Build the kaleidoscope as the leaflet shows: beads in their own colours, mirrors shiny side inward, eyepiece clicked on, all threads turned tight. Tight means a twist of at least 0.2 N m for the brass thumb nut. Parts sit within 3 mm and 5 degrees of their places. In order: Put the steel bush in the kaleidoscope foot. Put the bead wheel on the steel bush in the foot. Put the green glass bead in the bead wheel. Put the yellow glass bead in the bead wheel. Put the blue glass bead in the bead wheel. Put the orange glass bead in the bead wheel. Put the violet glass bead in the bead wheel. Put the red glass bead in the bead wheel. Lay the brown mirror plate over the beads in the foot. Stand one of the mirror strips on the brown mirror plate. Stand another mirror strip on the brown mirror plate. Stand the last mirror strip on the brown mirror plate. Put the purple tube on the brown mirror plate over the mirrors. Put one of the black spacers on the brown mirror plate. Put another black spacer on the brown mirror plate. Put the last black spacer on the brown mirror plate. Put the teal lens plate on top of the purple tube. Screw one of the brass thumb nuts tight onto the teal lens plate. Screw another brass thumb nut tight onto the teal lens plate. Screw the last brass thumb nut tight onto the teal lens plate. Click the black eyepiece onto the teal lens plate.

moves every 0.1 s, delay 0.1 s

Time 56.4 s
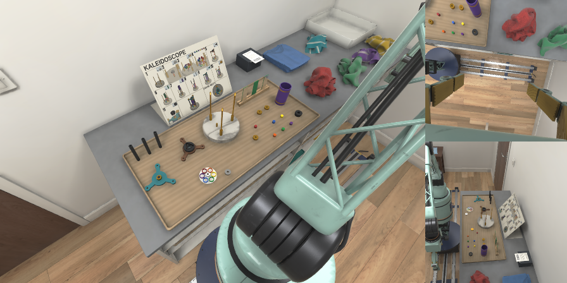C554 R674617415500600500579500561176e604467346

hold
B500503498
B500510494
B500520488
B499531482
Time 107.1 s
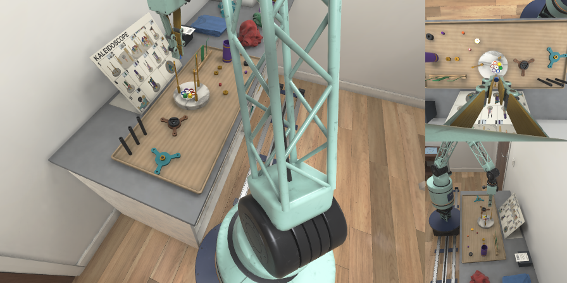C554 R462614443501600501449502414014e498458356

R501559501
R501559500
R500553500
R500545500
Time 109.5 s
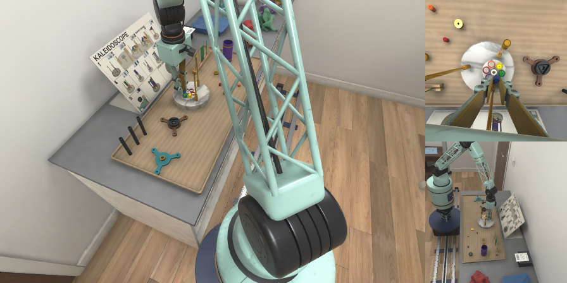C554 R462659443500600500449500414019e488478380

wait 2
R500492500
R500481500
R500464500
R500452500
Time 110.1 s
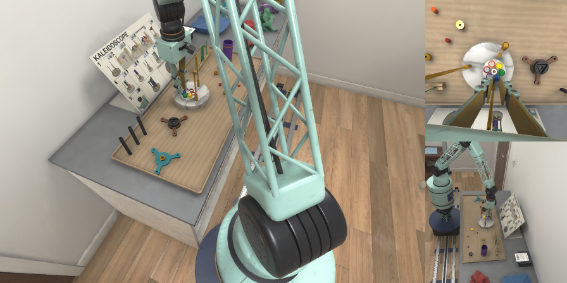C554 R461655443500600501449501414019e489475377

R500442499
R500440499
R500441500
R502445501
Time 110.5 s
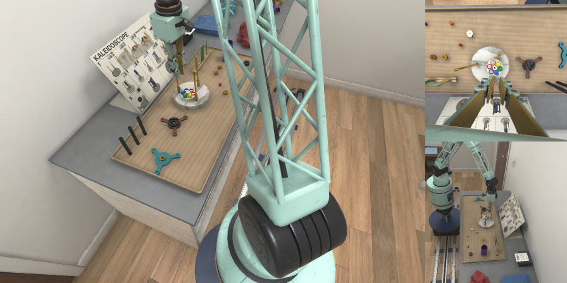C554 R461631443500600502449501414019e495464364

R509459503498498499500
R520474506498496499510
R536491513499493500500
R550504517499490500500
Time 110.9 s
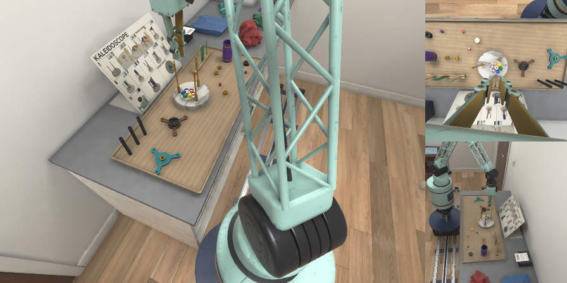C554 R466613444500600501452501412019e501457355

R557514519499489500500
R557520519500490499500
R556524518500491499500
R554527518501491499500
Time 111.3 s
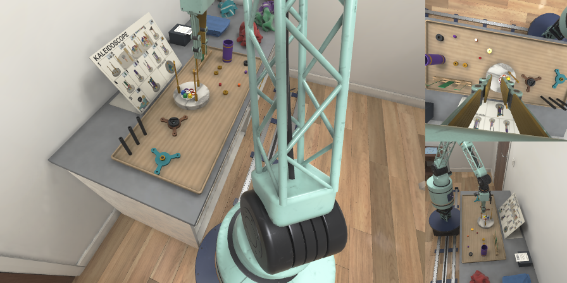C554 R488617452499600500466499406029e511459362

R553529518501491498500
R551531517501492498500
R549535517501492498500
R548538516502493498500
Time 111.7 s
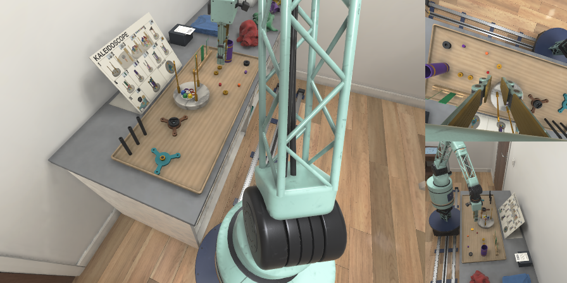C554 R511629459498600499479499402029e522465373

R544543515502495498500
R540546513502497498500
R530546510501498498500
R520542506
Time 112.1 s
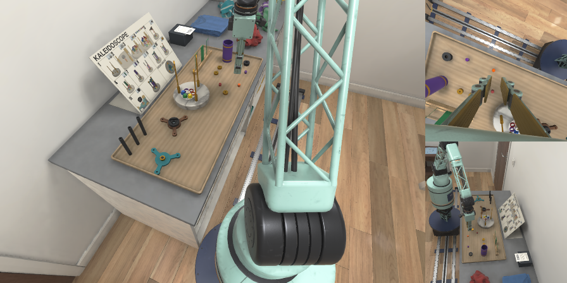C554 R530647466498600499487499401029e532476386

R509533503502500498500
R503522501
R500511500
R500506500
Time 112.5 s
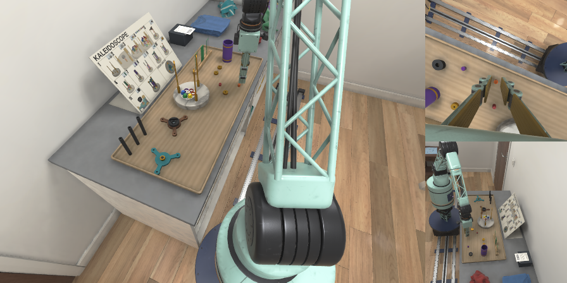C554 R536661468499600499487499401029e535484395

hold
hold
R499505499
R499511499
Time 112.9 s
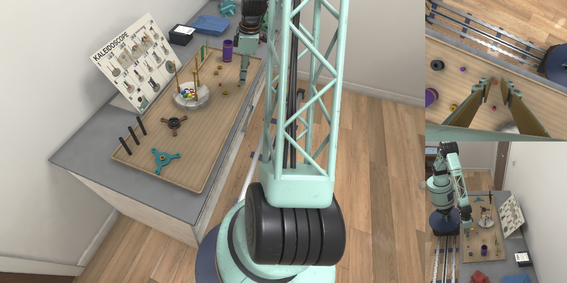C554 R536663467500600500487500401029e535484395

R499514500
R500511500
R500507500
R500504500
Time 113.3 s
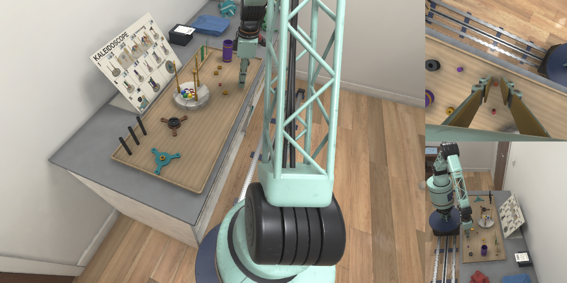C554 R536668467500600500487500401029e535487398

hold
hold
R500500500500500500480
hold
hold
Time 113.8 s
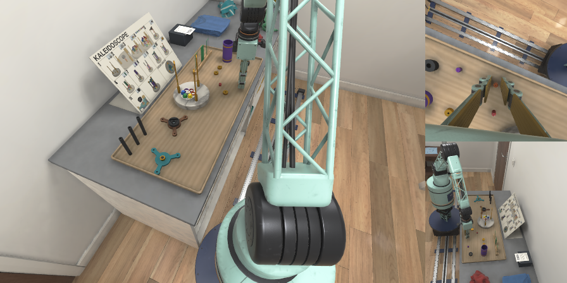C554 R536669467500600500487500401029e534488398

hold
hold
hold
hold
R500500500500500500506
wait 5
R500493500
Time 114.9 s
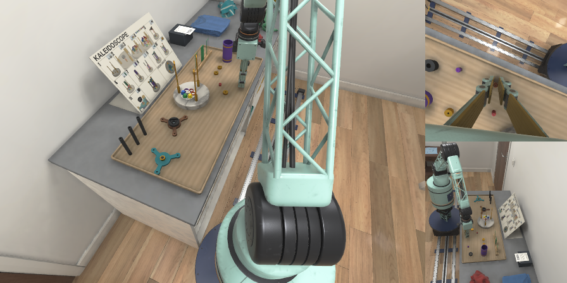C554 R536669467500600500487500401014e534488399

R500484500
R500475499
R499471499
R493471497499496500500
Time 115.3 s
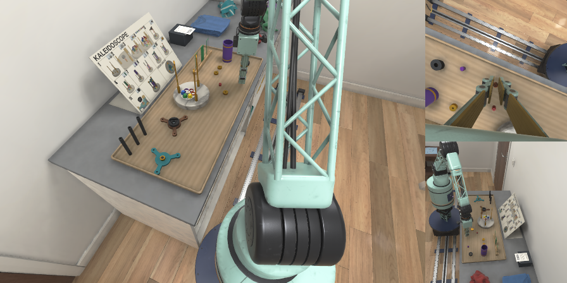C554 R536661467500600501487501401014e534484395

R485475494499491500500
R473475490499485500500
R462471485499479500500
R456469482499476500500
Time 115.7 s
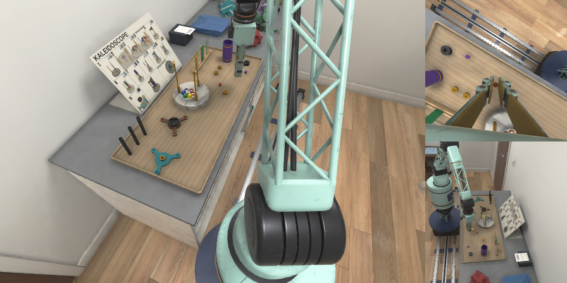C554 R527649464500600501505501400014e530476387

R454470481499475500500
R453472481499475501500
R452473480498475501500
R451473480498476501500
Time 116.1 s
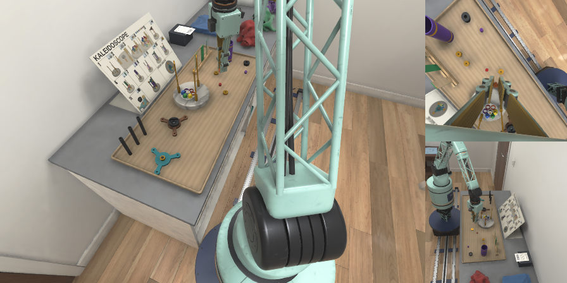C554 R507636455501600502541501409014e519467375

R451474480498477501500
R452477481498480501500
R454482482498483502500
R463489486498490502500
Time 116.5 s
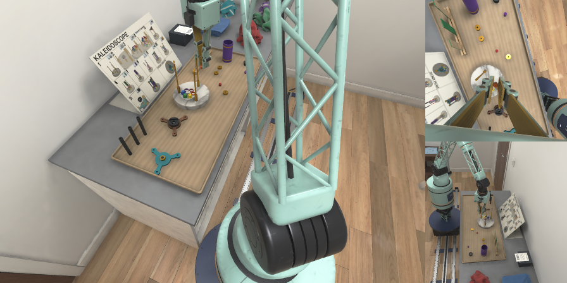C554 R486625447502600501568500427014e509460364

R474498490499496502500
R487513495
R496526499
R500542501
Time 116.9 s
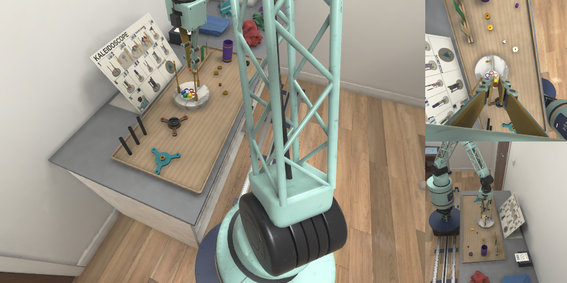C554 R476627443501600501573500432014e504460361

R500551500
R500550501
R501541501
R501528500
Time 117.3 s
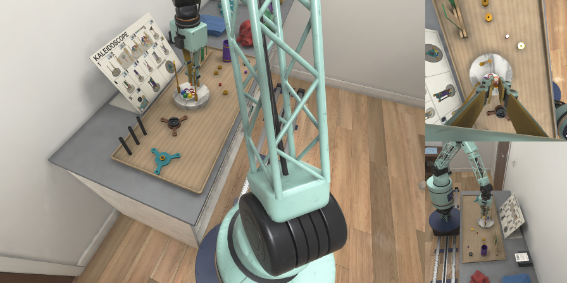C554 R476647443500600499573499432014e500469373

R500518499
R500509499
R500505500
hold
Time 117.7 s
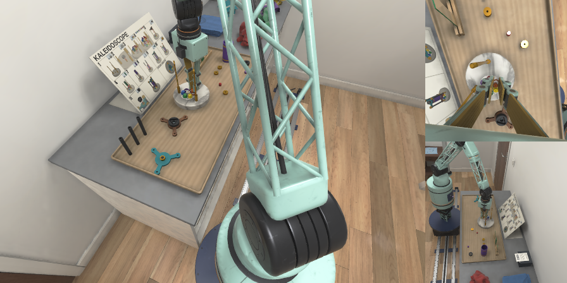C554 R477655443500600500573500432014e498473378

hold
R500502500
R500505500
R500508500
R501507499
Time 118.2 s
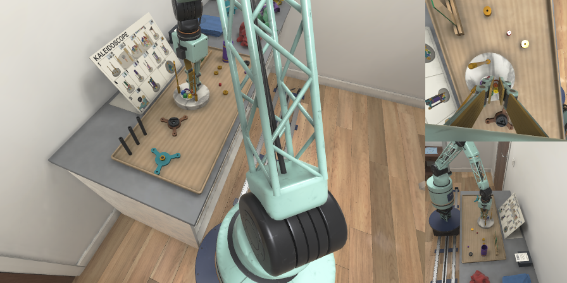C554 R477656443500600500573500432014e498474379

R501505499
R500503500
hold
R500501500
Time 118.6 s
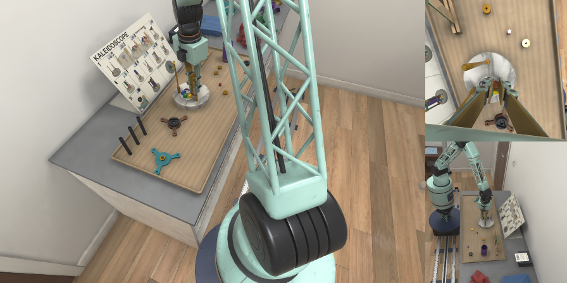C554 R477658443500600500573500432014e498475380

hold
hold
R500500500500500500510
R500500500500500500506
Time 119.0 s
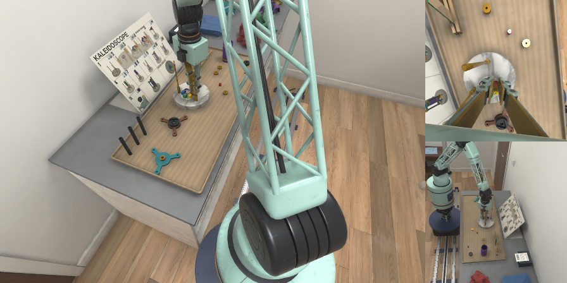C554 R477658443500600500573500432014e498475381

hold
hold
hold
hold
R500493500
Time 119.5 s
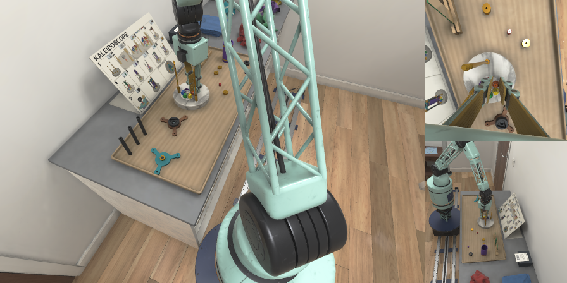C554 R477658443500600500573500432020e498475381

R500483500
R500466500
R500453500
R500444499
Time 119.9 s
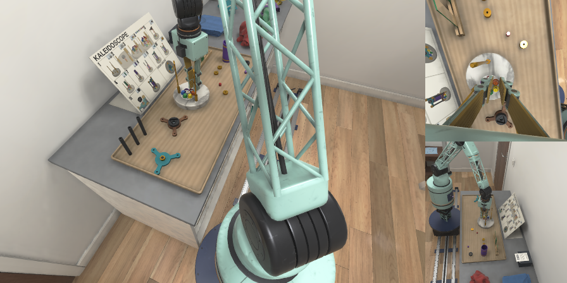C554 R477651443500600501573501432020e499471376

R500442500
R500444500
R500450500
R502463502499499499500
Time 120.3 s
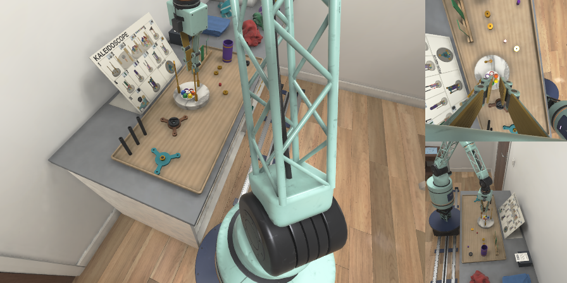C554 R477626443500600502573501432020e504459361

R507478506499498499509
R518493516498496500500
R530504525499495500500
R539513532499493500500
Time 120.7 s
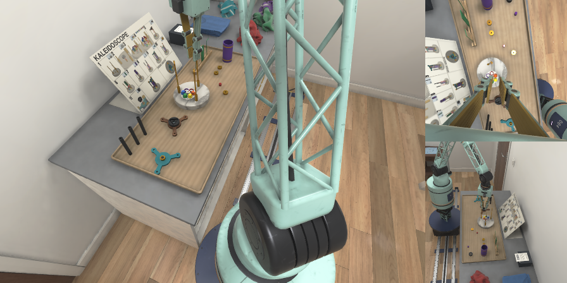C554 R481615446500600501575500434025e508456357

R543518534500492500500
R546521537501492499500
R545522536501492499500
R544524536501493499500
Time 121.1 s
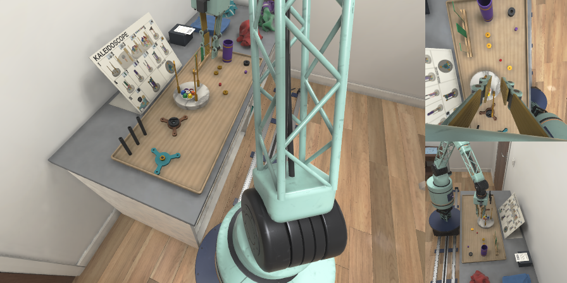C554 R498622460499600499582500443029e515463370

R545526536502493499500
R544527535502493499500
R543528534502493498500
R542530534502494498500
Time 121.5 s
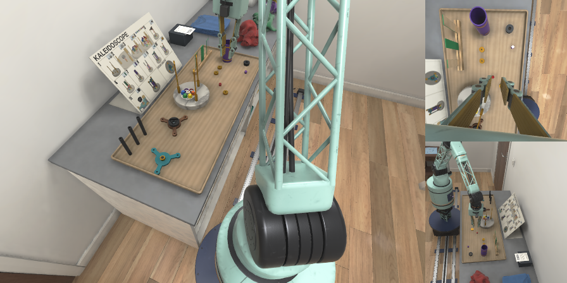C554 R517632476499600498588500453029e525474385

R541531534503495499500
R541534533503495499500
R538537530502496498500
R530537524
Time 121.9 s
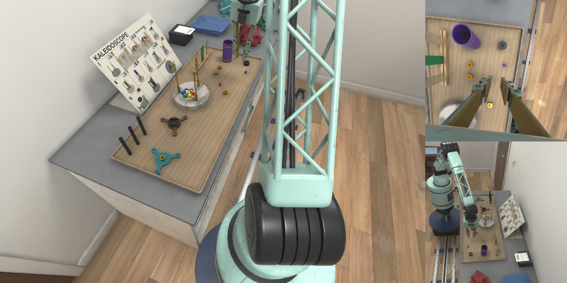C554 R535645490499600498592501460029e535488399

R522534518
R511526510503500499500
R504519504
R501511500
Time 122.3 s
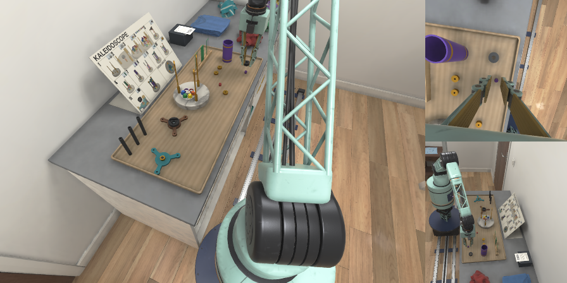C554 R545660498499600498592500462029e540500408

R500505500
R499501500
hold
hold
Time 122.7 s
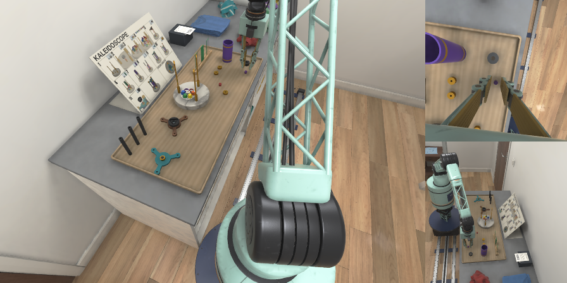C554 R545663498500600500593500462029e540501409

hold
R501506500
R501512500
R501515500
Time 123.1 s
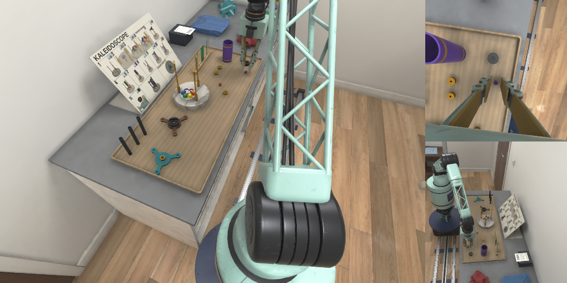C554 R546664498500600500592500462029e540501409

R500512499
R500508499
R500504500
hold
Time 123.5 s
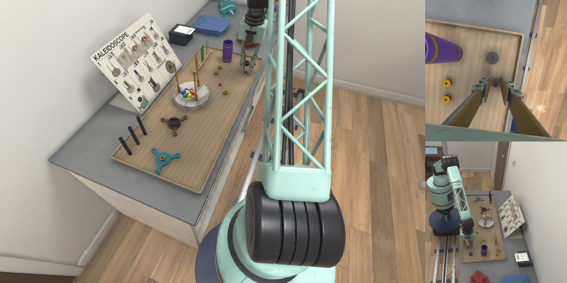C554 R546669498500600500592500462029e540504411

R500500500501500500481
hold
hold
hold
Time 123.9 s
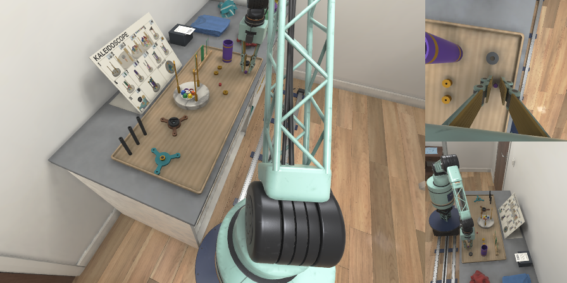C554 R546669498500600501592500462016e540504411

hold
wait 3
R500492500
R500483500
R499470499
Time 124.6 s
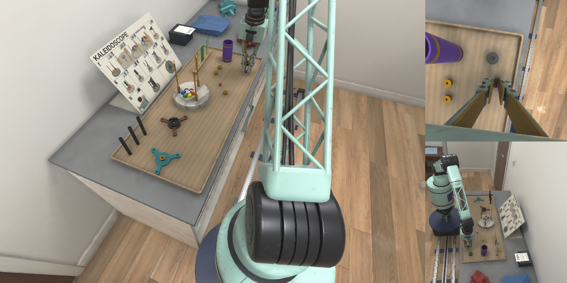C554 R546667498500600501592500462014e540503410

R496461498499500500500
R486454492
R475455485
R466458478
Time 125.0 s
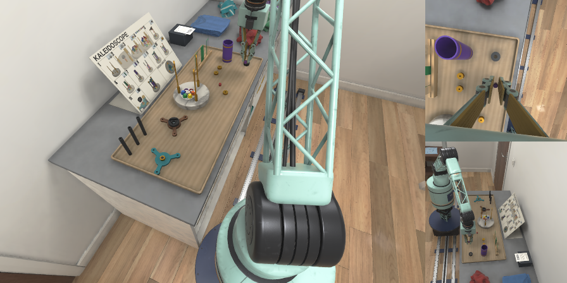C554 R542650495500600501592501462014e539493403

R460461476
R457465474
R456467473
R455470472498500501500
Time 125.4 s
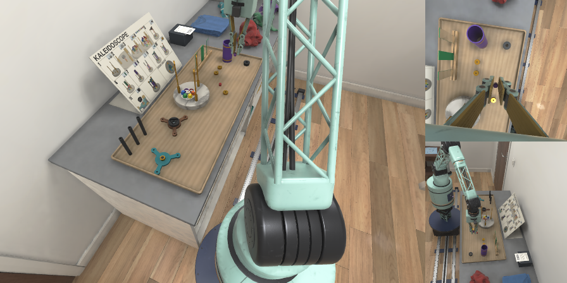C554 R525633485501600502592500462014e529479390

R453472471
R452474471
R452475470
R451479470498500501500
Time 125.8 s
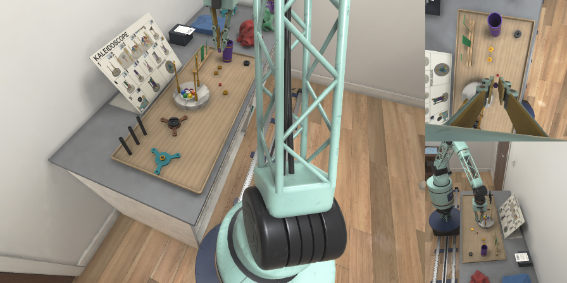C554 R505621472501600502592500462014e519468377

R450482469
R449487469
R449493468
R451505471
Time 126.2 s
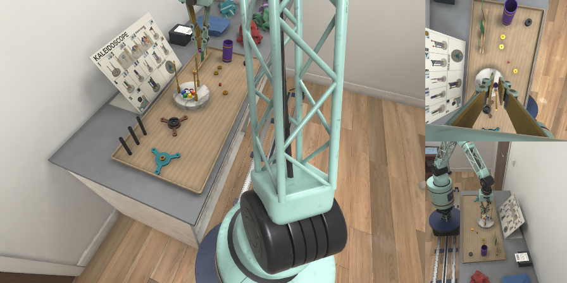C554 R483614459501600502592500461014e509461365

R458518475
R472533484499501502500
R486544492
R495553498
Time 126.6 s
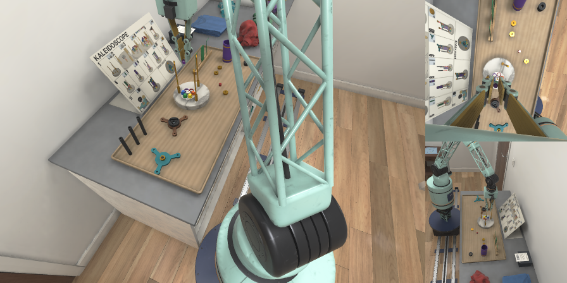C554 R468623450502600501592499461014e500462363

R499558500
R500554501
R500546500
R500533500
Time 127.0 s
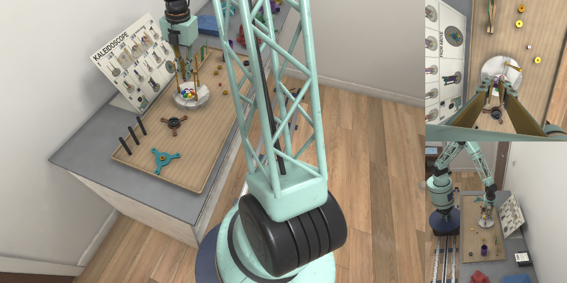C554 R467646449500600500592500461014e495472375

R500522500
R501511499
R500506500
R500502500
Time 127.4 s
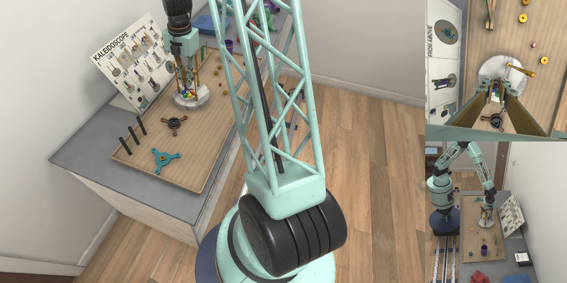C554 R468655449500600501592501461014e493477380

hold
hold
R500503500
R500506500
R500507501
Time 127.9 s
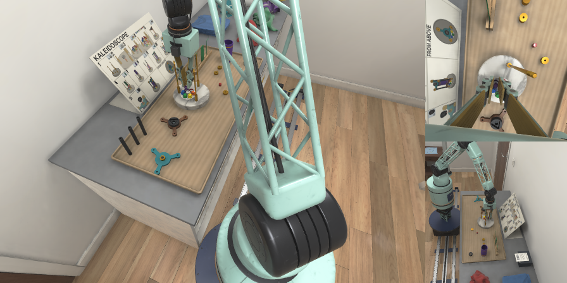C554 R467656449500600501592500461014e493477381

R500506500
R500505500
R500504500
hold
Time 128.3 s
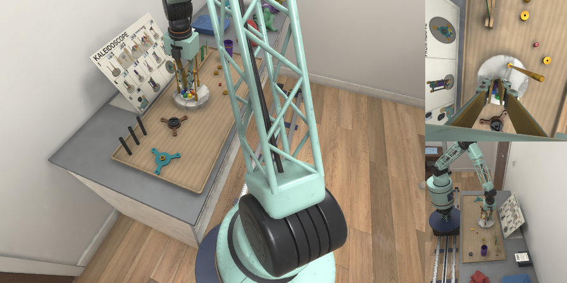C554 R467658450500600501592500461014e493479383

hold
hold
hold
R500501500500499499510
R500501500500499499505
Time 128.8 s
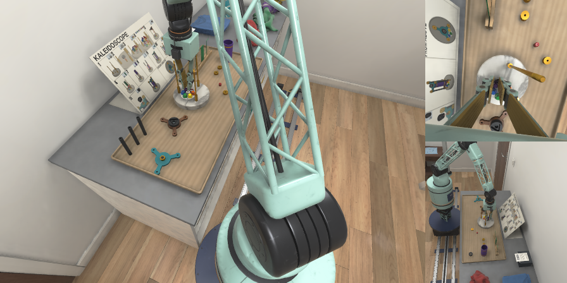C554 R467658450500600501592501461014e493479383

R500501500500500500500
hold
hold
hold
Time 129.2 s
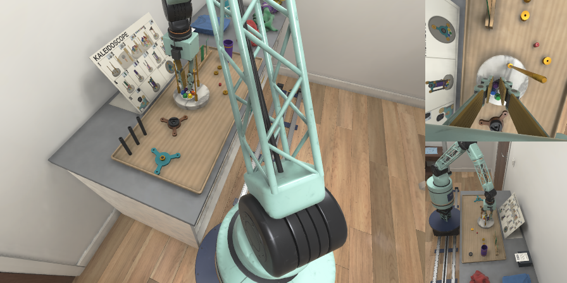C554 R467659450500600501592500461019e492479383

hold
hold
R500492500
R500482500
R500467500
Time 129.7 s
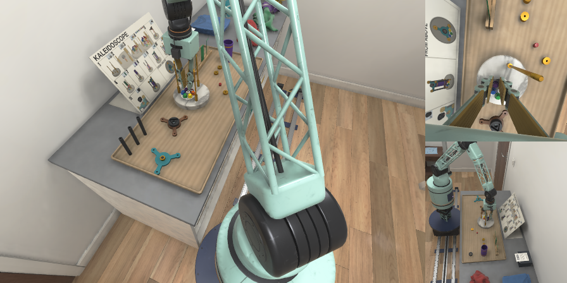C554 R468656449500600501592500461019e493478382

R500455500
R500445499
R500442500
R500442500
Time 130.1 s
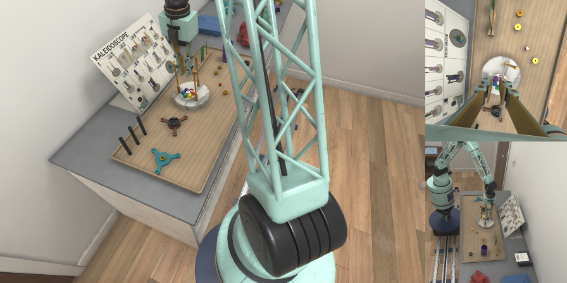C554 R468636449500600502592501461019e497469372

R501446500
R505456503
R513469508499501500510
R529484517499502500500
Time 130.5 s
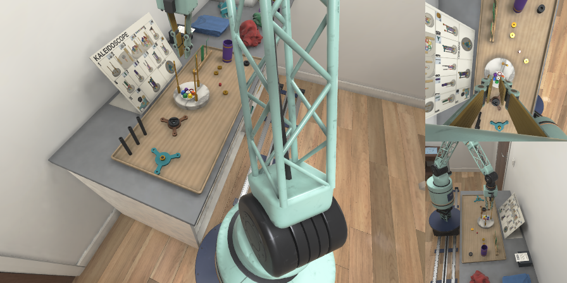C554 R469614450500600502592501461019e501459360

R544496523498503500500
R550511527498503500500
R550521527499503499500
R547531525500503499500
